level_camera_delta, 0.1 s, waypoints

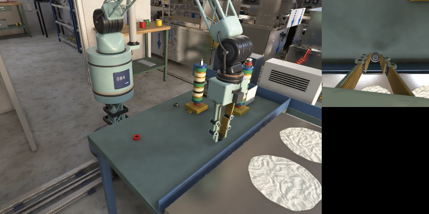R 245 529 672, 1 100 -1, 84 0 55, 38. Camera 609, 1 52 85, 100 -2 0

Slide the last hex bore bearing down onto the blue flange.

R495460541501513501491
